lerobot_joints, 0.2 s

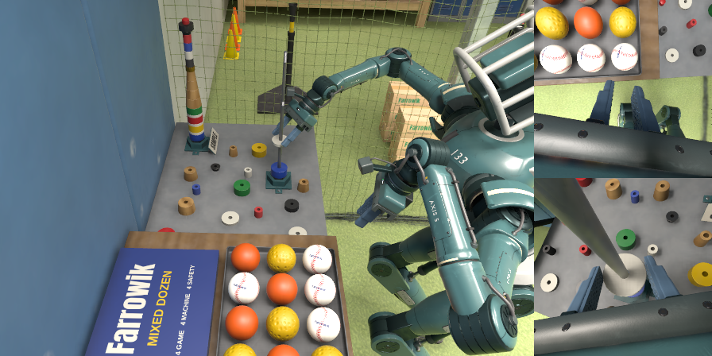R joints 93 61 -96 104 -98 43 13, 572 -223 189, 58 39 -71, 55 -84 0, 56. L joints 109 69 -64 132 104 -104 58, 345 249 346, 42 -6 -91, -13 -99 0, 24. Torso joints 250. Base. Camera 474 934 1030, 9 -75 -66, -99 -14 2
{"right_j1.pos": 93.5, "right_j2.pos": 61.4, "right_j3.pos": -95.9, "right_j4.pos": 104.0, "right_j5.pos": -98.2, "right_j6.pos": 43.0, "right_j7.pos": 13.4, "right_grip.pos": 51, "left_j1.pos": 109.1, "left_j2.pos": 68.8, "left_j3.pos": -64.2, "left_j4.pos": 132.3, "left_j5.pos": 104.1, "left_j6.pos": -103.6, "left_j7.pos": 58.4, "left_grip.pos": 22, "t1.pos": 250.2, "forward.pos": 0.0, "left.pos": 0.0, "turn_left.pos": 0.0}

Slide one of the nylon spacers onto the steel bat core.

{"right_j1.pos": 87.2, "right_j2.pos": 60.7, "right_j3.pos": -97.7, "right_j4.pos": 102.9, "right_j5.pos": -104.2, "right_j6.pos": 36.8, "right_j7.pos": 15.3, "right_grip.pos": 37, "left_j1.pos": 109.1, "left_j2.pos": 68.8, "left_j3.pos": -64.3, "left_j4.pos": 132.4, "left_j5.pos": 104.1, "left_j6.pos": -103.6, "left_j7.pos": 58.4, "left_grip.pos": 22, "t1.pos": 250.3, "forward.pos": -0.1, "left.pos": -0.1, "turn_left.pos": 0.0}
